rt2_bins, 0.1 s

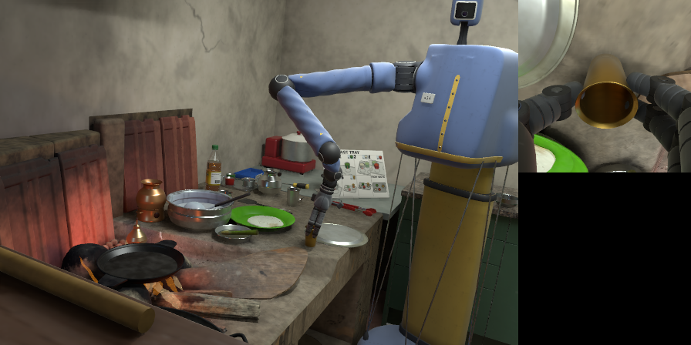R 552 -241 72, 12 -16 -98, 78 63 0, 43, tips 0 -33 176, 15 32 178, -15 34 178. Base. Camera 1909 1068 748, -60 -76 -23, -79 60 8

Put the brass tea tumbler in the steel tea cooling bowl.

0 127 125 138 128 128 128 207 128 128 128 128 128 128 128 128 128 128 128 128
